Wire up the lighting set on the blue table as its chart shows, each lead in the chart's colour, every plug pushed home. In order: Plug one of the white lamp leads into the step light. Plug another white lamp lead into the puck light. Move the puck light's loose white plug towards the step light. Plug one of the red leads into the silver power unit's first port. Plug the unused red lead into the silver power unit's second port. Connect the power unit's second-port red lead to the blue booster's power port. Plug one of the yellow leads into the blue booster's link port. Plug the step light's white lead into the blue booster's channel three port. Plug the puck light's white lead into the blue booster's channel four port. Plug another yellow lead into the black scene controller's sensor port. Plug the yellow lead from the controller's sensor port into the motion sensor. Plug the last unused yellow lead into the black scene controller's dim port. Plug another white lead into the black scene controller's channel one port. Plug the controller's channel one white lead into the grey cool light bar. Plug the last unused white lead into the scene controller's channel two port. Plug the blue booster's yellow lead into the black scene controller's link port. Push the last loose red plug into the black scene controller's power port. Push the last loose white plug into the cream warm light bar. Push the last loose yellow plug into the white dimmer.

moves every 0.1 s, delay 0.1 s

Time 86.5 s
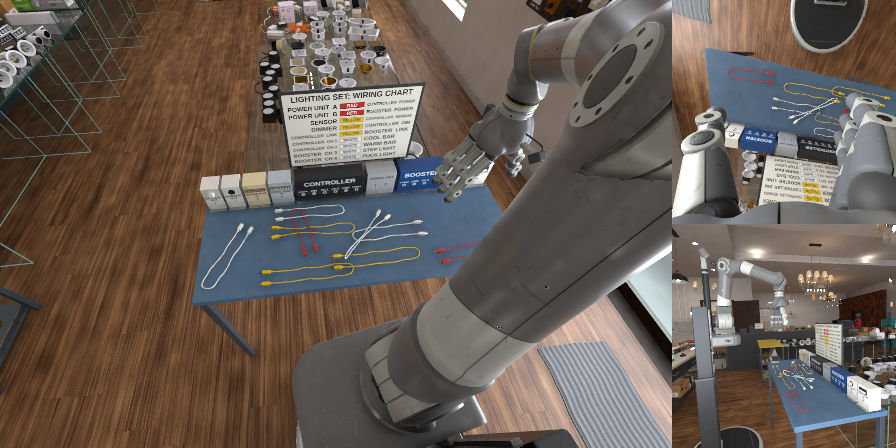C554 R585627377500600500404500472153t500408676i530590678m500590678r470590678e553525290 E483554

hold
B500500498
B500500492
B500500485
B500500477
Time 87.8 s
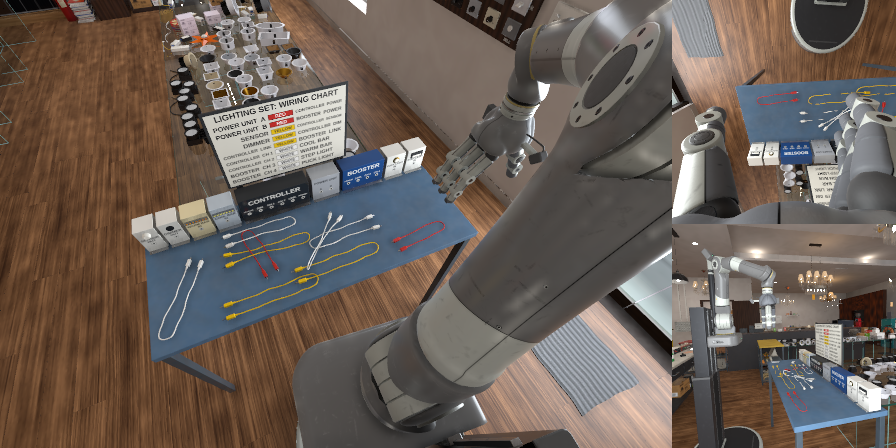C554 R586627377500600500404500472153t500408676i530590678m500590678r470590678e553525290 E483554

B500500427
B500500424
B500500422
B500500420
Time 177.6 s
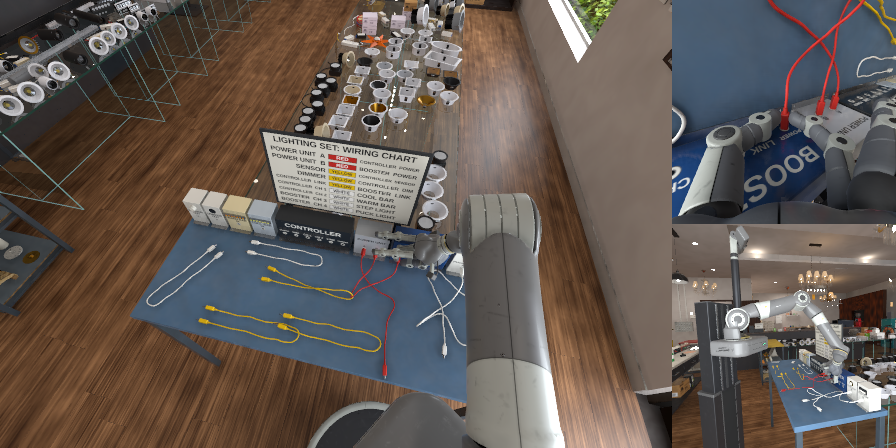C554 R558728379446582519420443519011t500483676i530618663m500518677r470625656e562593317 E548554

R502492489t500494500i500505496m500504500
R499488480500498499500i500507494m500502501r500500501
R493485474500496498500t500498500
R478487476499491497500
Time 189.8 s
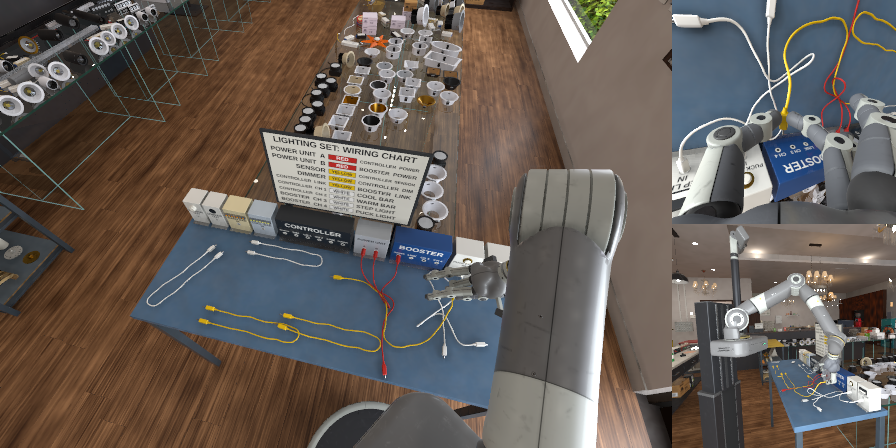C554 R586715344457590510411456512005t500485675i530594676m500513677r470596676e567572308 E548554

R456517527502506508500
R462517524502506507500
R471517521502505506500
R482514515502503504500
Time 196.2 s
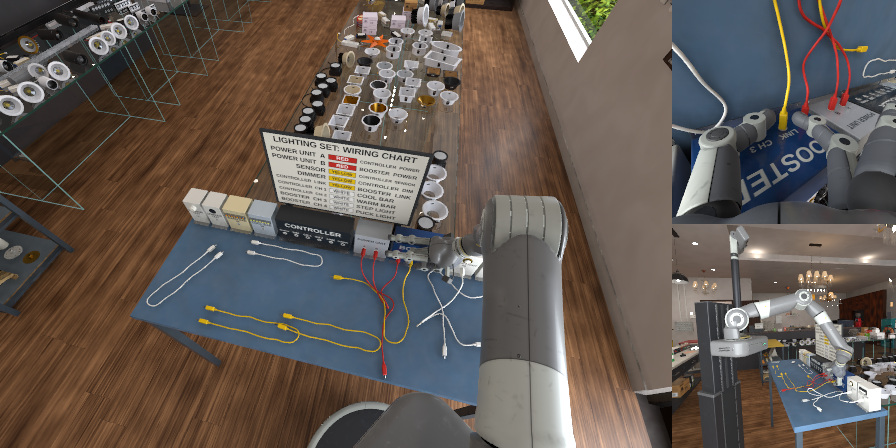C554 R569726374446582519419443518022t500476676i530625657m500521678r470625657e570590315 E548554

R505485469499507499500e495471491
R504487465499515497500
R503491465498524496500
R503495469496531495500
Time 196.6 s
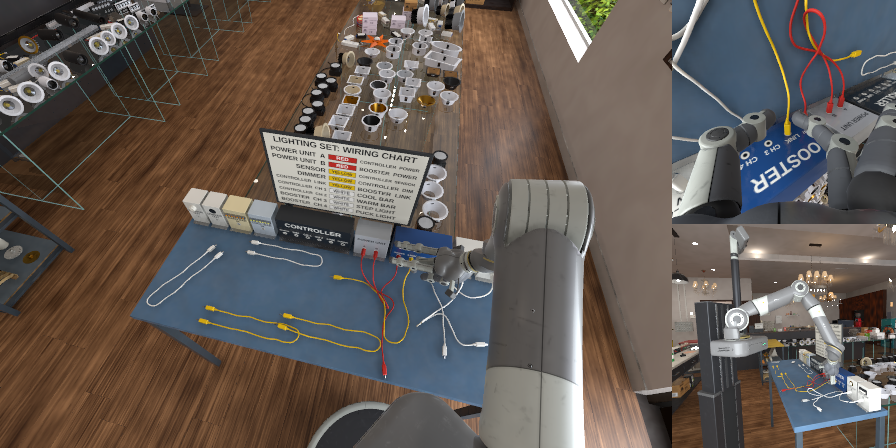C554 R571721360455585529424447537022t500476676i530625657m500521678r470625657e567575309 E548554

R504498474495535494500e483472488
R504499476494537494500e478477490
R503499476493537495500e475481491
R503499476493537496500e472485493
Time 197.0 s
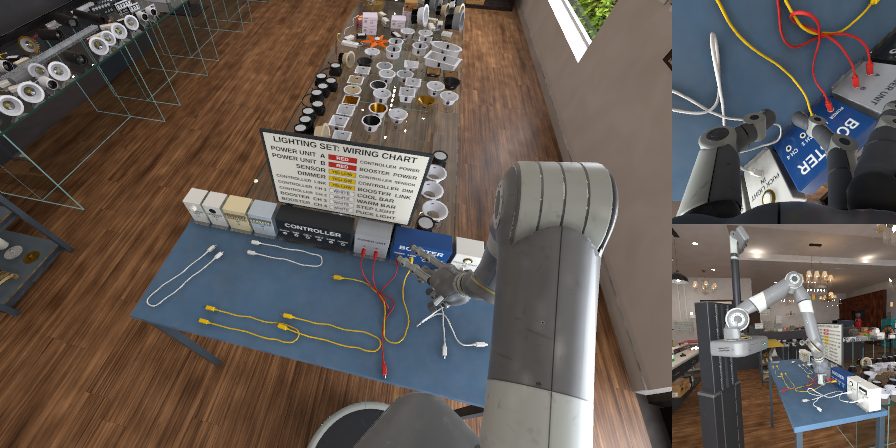C554 R573720349482590539454457578022t500476676i530625657m500521678r470625657e559564304 E548554

R505499477493538497500e470488494
R505499478492538498500
R503500479492538499500
R503499480492538500500
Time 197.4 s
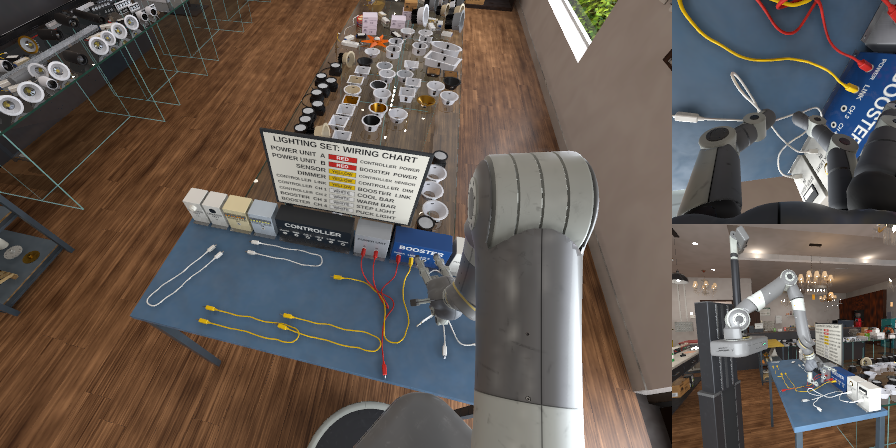C554 R576720338506595531506468595022t500476676i530625657m500521678r470625657e549559302 E548554

R504499480492537501500
R505499481493538502500
R506499481493538504500
R506500481494537505500
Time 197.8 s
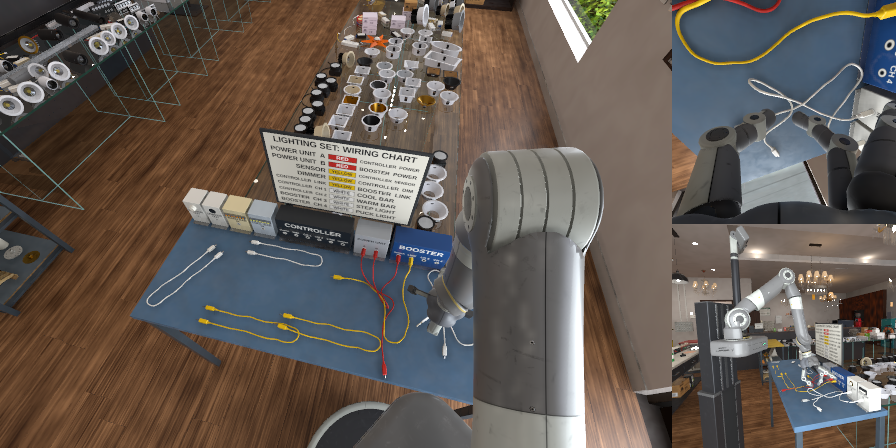C554 R578720327516598513560480578022t500476676i530625657m500521678r470625657e550556299 E548554

R507500481495537505500
R507499480496538506500
R507499479497538507500
R508500478498537508500
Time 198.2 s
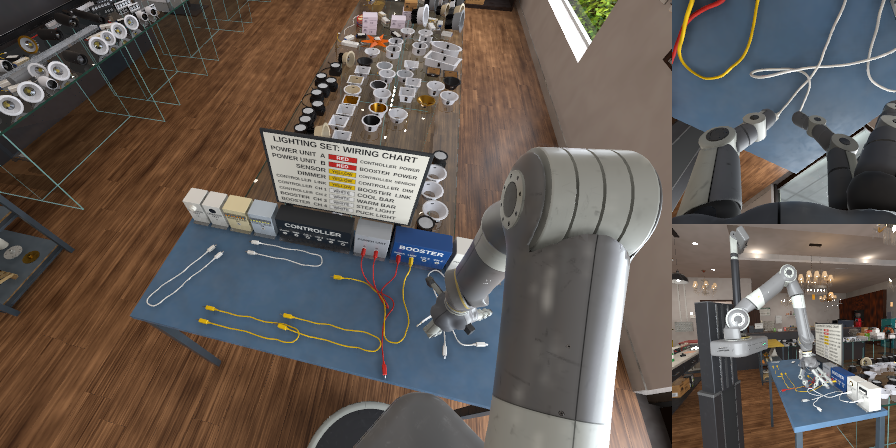C554 R581719318510600499595491531022t500476676i530625657m500521678r470625657e561555297 E548554

R508501478499535508500
R506504481499530507500
R504508485500524506500
R503509491501515504500
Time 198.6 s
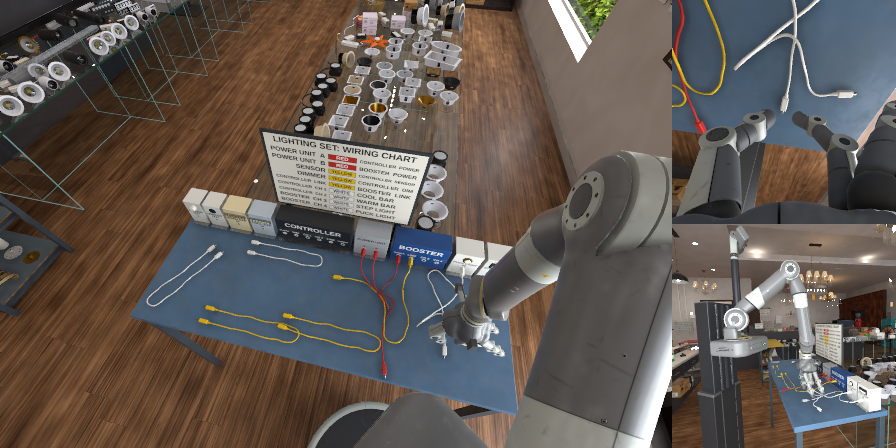C554 R583721309498600496599501484022t500476676i530625657m500521678r470625657e576556294 E548554

R502508495501508502500
R501505498
hold
hold
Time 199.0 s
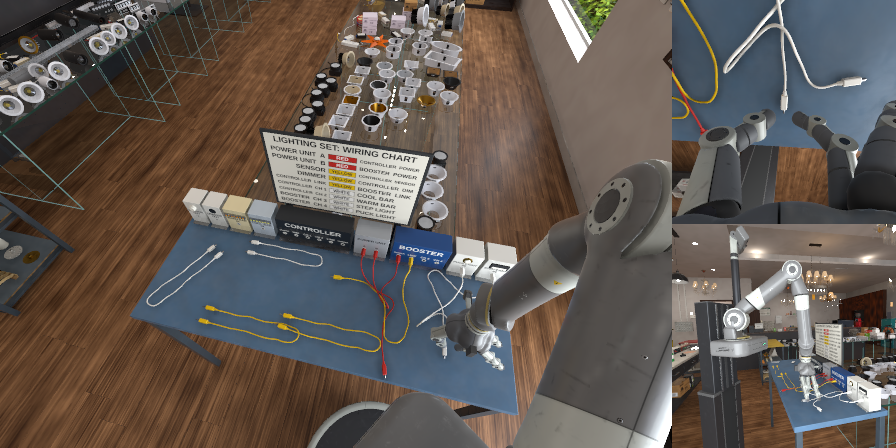C554 R584724308496600497597503477022t500476676i530625657m500521678r470625657e580557294 E548554

hold
R500506502
R500513503
R501515504
R501515504500501500500
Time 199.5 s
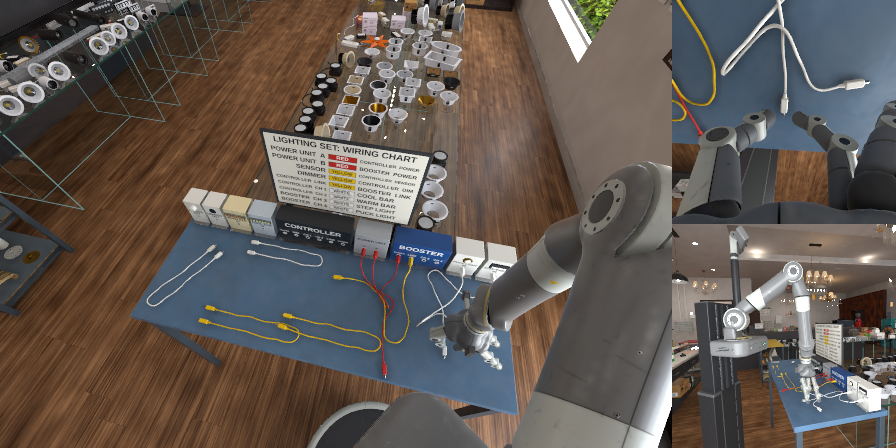C554 R584727309496600497597503477022t500476676i530625657m500521678r470625657e581562296 E548554

R500516502
R500516501500500500500
R500512500
R500507500
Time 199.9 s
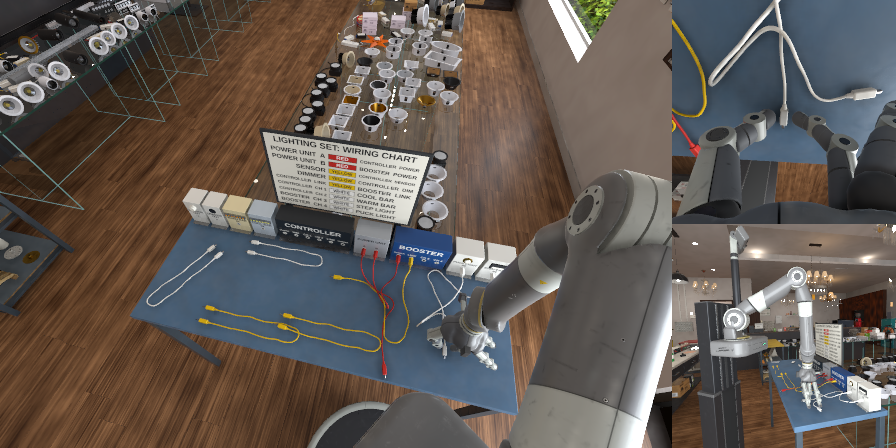C554 R584734310496600496597503476022t500476676i530625657m500521678r470625657e583568300 E548554

R500503499
hold
hold
Rt500504500m500496500
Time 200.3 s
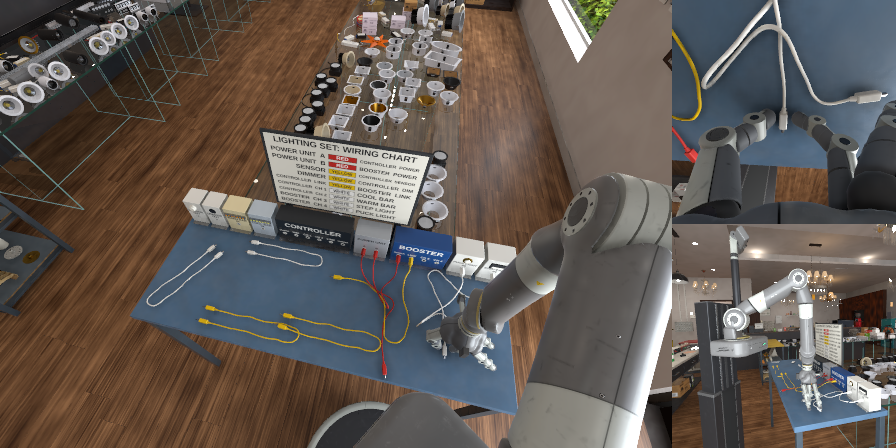C554 R584735310496600497597503476021t500476676i530625657m500521678r470625657e583568300 E548554

hold
Rt500504500
R500501500t500504500m500496500
Rt500504500
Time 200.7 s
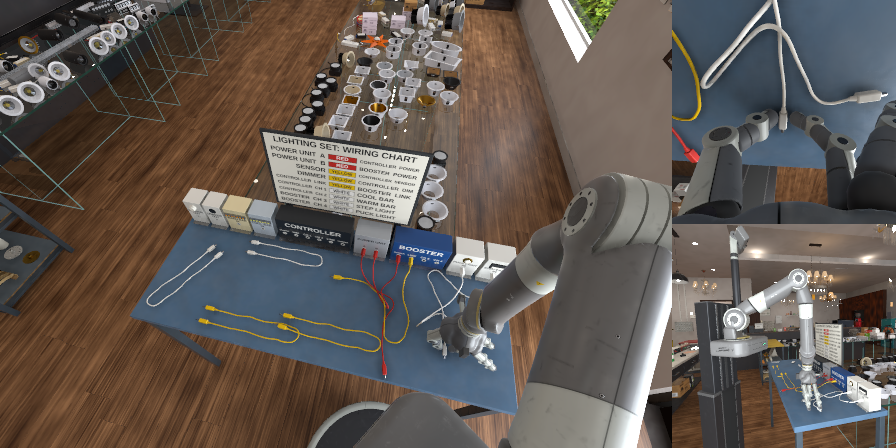C554 R584736310496600497597503476014t500481676i530625657m500517677r470625657e583568301 E548554

Rt500504501m500497501
Rt500504500m500497500
Rt500500501m500500501
Rt500508496i500498502m500488495r500498502
Rt500516492i500494505m500475488r500495505
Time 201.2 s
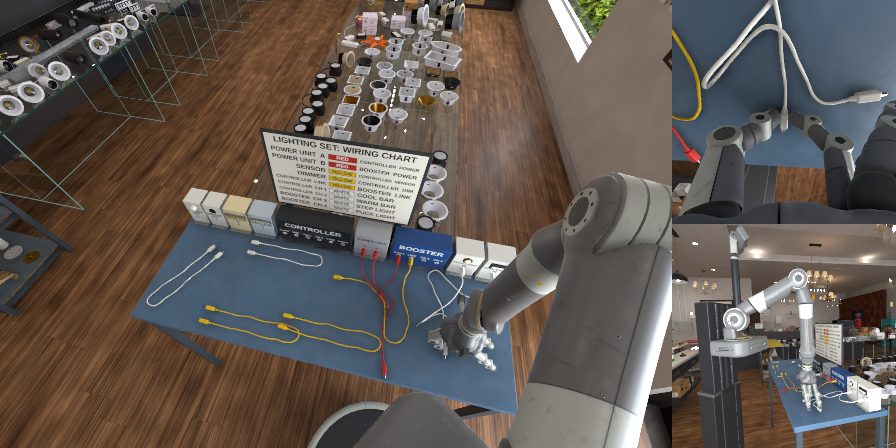C554 R584735310496600497597503476010t500483676i530625657m500516678r470625657e583568300 E548554

Rt500523488i500491508m500466481r500491508
Ri500492507m500468482r500491507
Ri500492506m500468483r500492506
Rt500521490i500492506r500492506
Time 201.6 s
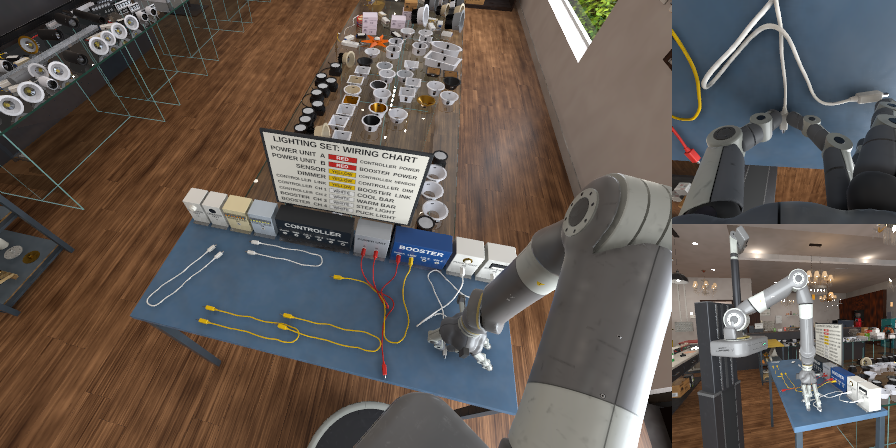C554 R584736310496600497597503476005t500485675i530618663m500513677r470616665e583568301 E548554

Ri500492506r500492505
Rr500492505
hold
R499498500r500494504
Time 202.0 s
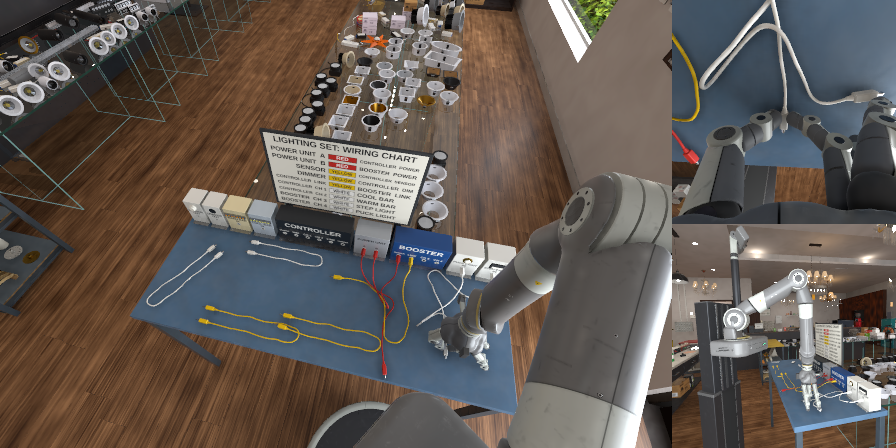C554 R584735310497600497597502476005t500485675i530613667m500513677r470606671e582568301 E548554

R499492500r500494503
R499481500500499501500
R499470501500498500500
R499465503499494499500i500499501r500497501
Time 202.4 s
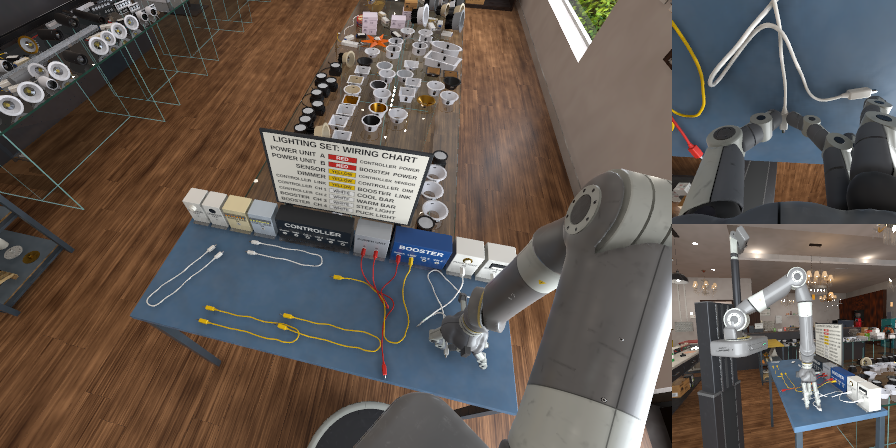C554 R584729310497600497597503477005t500485675i530609670m500513677r470600674e579561296 E548554

R498468506499488498500r500496502e481474485
R497476510499481497500e479481491
R497484513499475495500
R496489515500471494500
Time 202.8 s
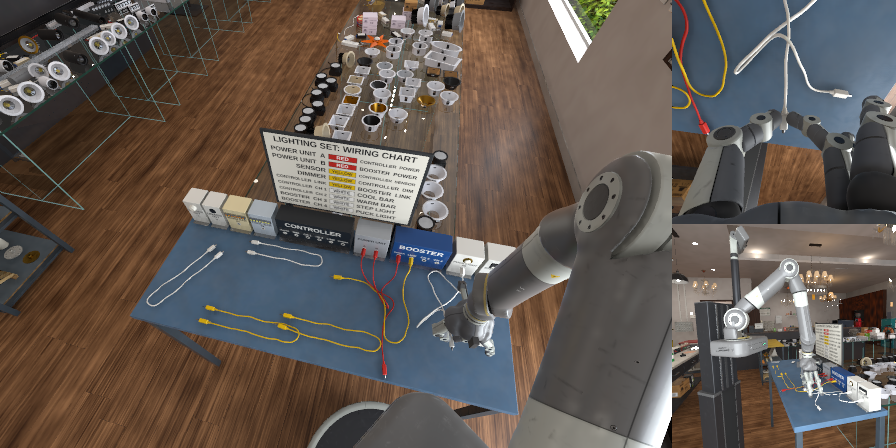C554 R583717313502600496600498500005t500485675i530608670m500513677r470596676e569552293 E548554

R495491516501470494500
R496491515502470494500
R496491514502470494500
R496492515503471495500
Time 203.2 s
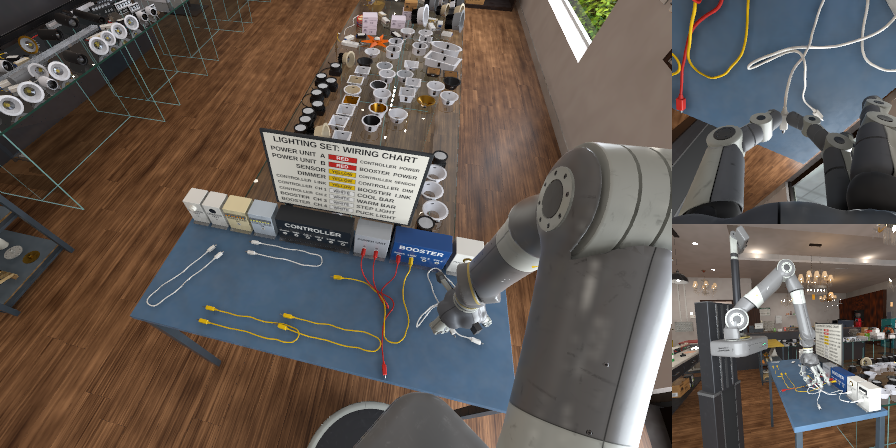C554 R582713320512599501588489545005t500485675i530608670m500513677r470596676e559549292 E548554

R496493515504471495500
R497495514504470495500
R497498514504470496500
R497500515505470497500
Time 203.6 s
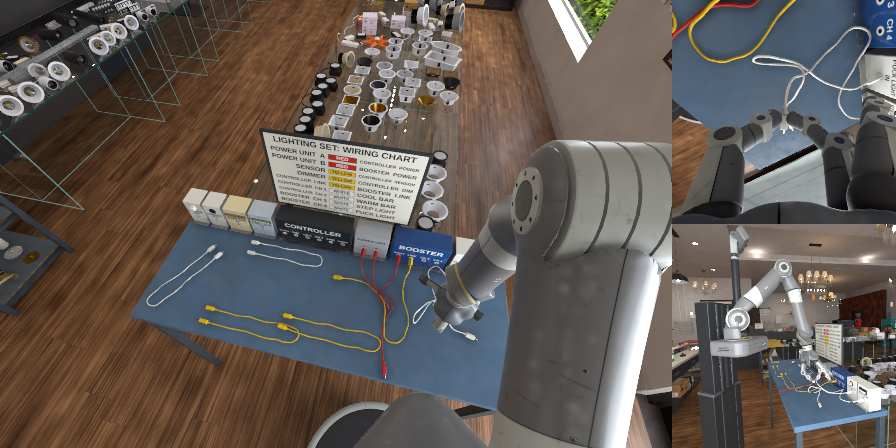C554 R580710327515598513557480579005t500485675i530608670m500513677r470596676e553548292 E548554

R498501514506471498500
R498501514506471498500
R497501514506471499500e503505505
R498502514507470500500e509506505
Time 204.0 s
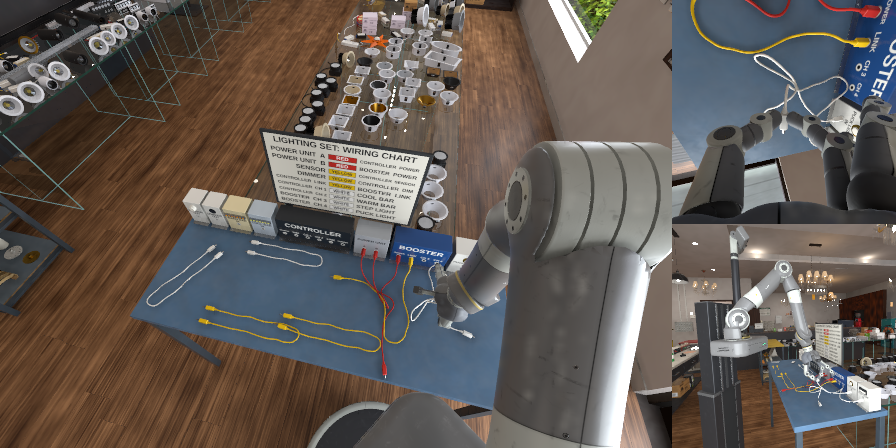C554 R579710334509596527515471595005t500485675i530608670m500513677r470596676e554550293 E548554

R499502514507470500500e518507504
R499504515506471501500e524508505
R499505515506471502500e527511506
R499508515506470503500e528515508
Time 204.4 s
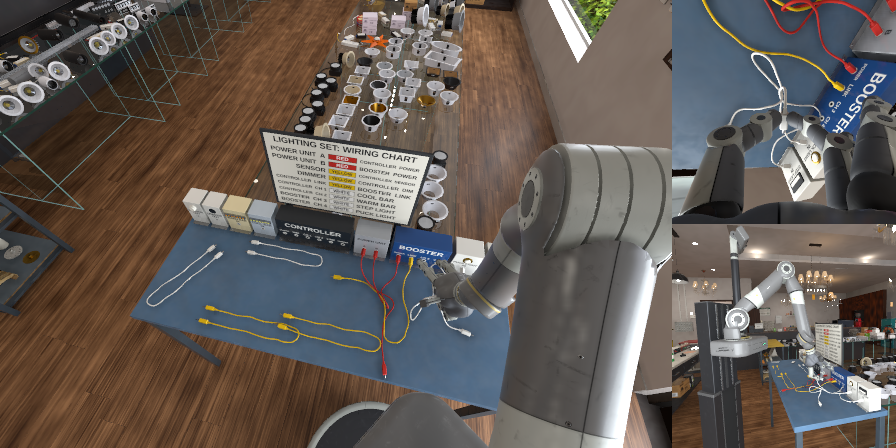C554 R577712341493593537471462588005t500485675i530608670m500513677r470596676e563554296 E548554

R499510516506471504500e527519510
R499511517505471504500e525522511
R499511517504470504500e522525512
R500512517504471505500e518528514
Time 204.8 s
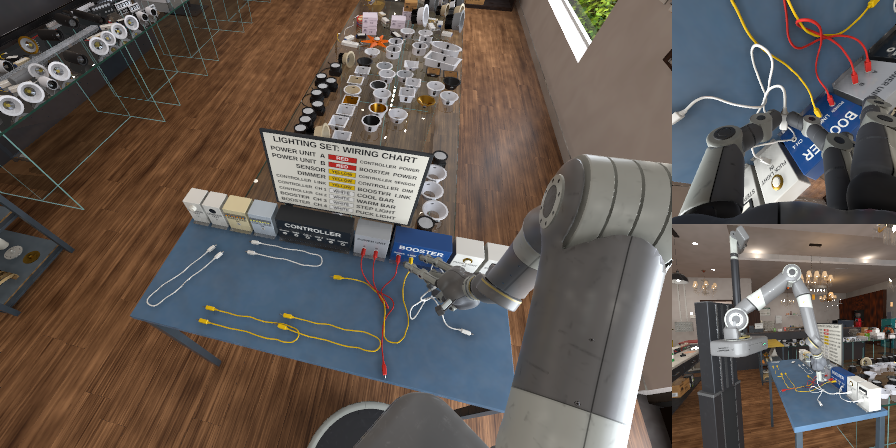C554 R576716348471589536437454563005t500485675i530608670m500513677r470596676e573563301 E548554

R500513517504471506500e514532516
R500513516503474505500
R500514514502479504500
R500514511501485503500
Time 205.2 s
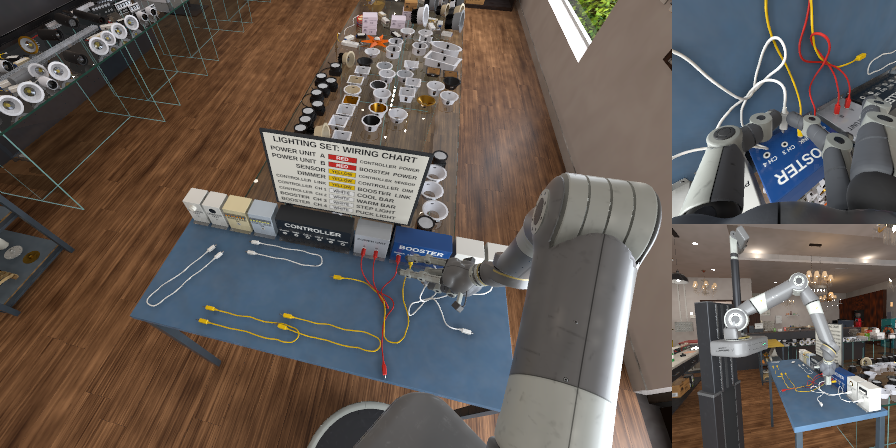C554 R575722355452584524421446529005t500485675i530608670m500513677r470596676e578577307 E548554

R500512507501491502500
R500507504
hold
R500500500500500500500
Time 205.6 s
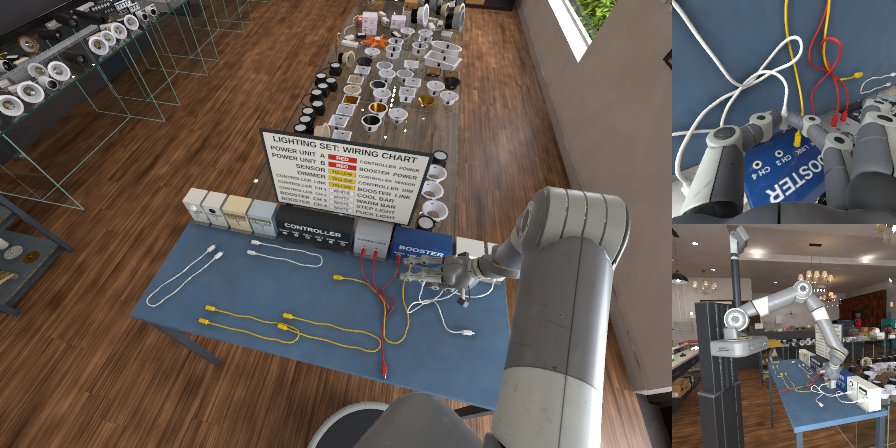C554 R575726358447583518419444519005t500485675i530608670m500513677r470596676e579582309 E548554

R500500500
hold
Ri500505496r500514492
Ri500507495
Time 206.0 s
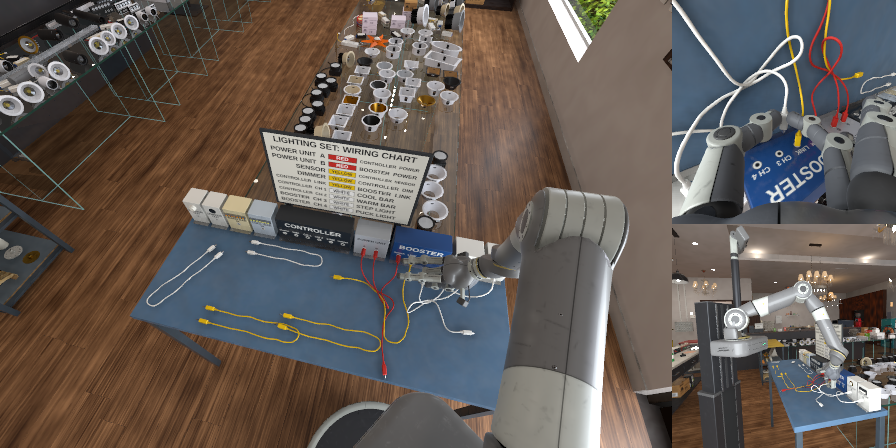C554 R575726358447583518419444519005t500485675i530608670m500513677r470596676e579583309 E548554

Ri500508494r500514492
Ri500510492r500513491
Ri500508493r500513491
Ri500509492r500512490
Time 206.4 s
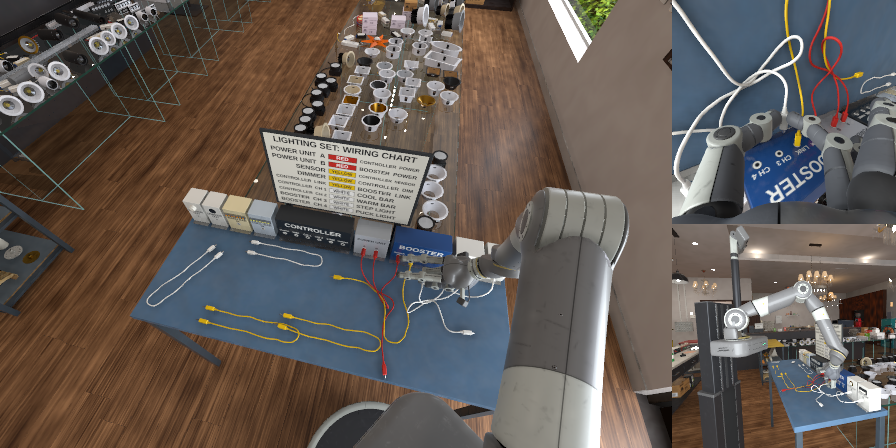C554 R575726358447583518419444519005t500485675i530618663m500513677r470614665e579583309 E548554

Ri500507494r500510492
hold
hold
hold
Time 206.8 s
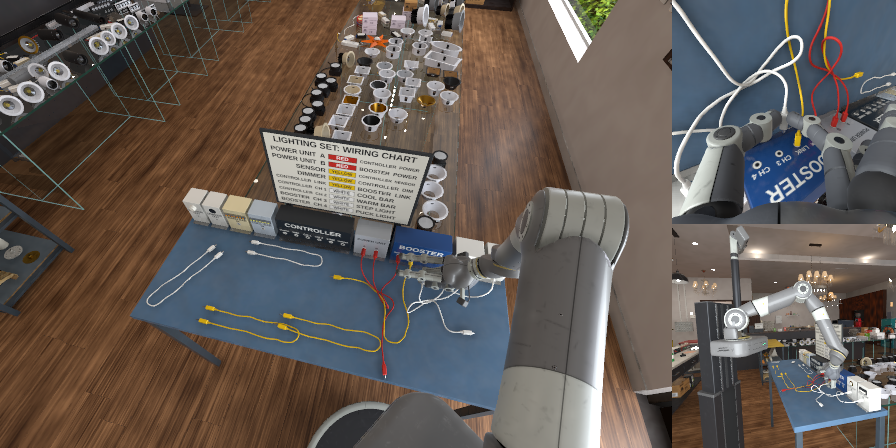C554 R575726358447583518419444519005t500485675i530626656m500513677r470623658e579583309 E548554

R502502511
R505504521500499500500
R506505525
R506505523501499501500
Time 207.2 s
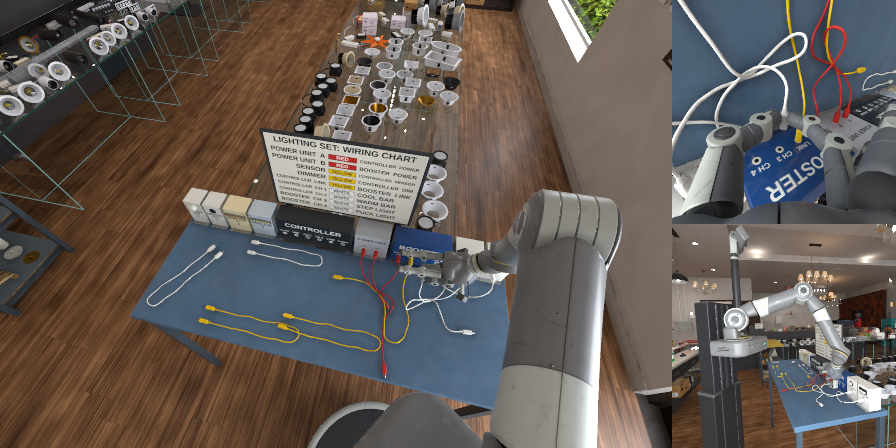C554 R577727364447583517419444519005t500485675i530626656m500513677r470624657e579588311 E548554

R504503516
R503500511
R501499507
R501500505
